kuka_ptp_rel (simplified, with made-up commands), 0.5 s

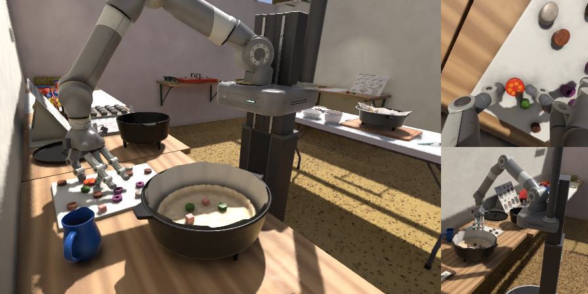R joints 32 57 14 92 -30 39 -133, 598 -216 35, 0 1 -100, -43 90 1, 45, tips 0 -35 176, 30 124 157, 0 33 178, -30 125 157. Torso joints 836. Base. Camera 810 601 439, -66 -66 -35, -72 70 5

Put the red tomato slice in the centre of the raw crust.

PTP_REL {A1 0.00, A2 -0.08, A3 0.00, A4 0.11, A5 0.01, A6 -0.06, A7 0.04}
GRIP(33.2)
SET_thumb({thumb_x 0.0, thumb_y 6.0, thumb_z -0.1})
SET_middle({middle_x 0.0, middle_y -5.8, middle_z 0.1})
